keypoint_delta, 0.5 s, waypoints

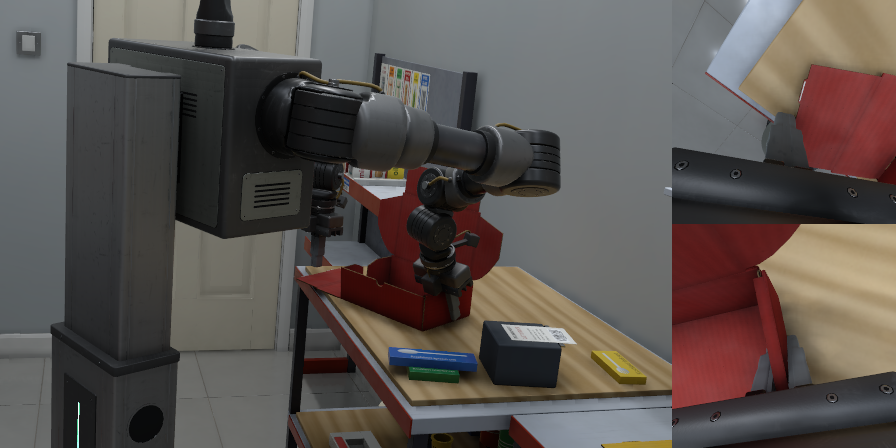R 280 563 1678, 32 89 32, 70 0 -72, 9. L 1 558 1951, 0 100 0, 68 0 -73, 0. Base. Camera 599, 2 23 97, 100 -8 0

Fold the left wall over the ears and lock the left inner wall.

R498509497508495502501495508 L502501501503500497497500503 B500500500
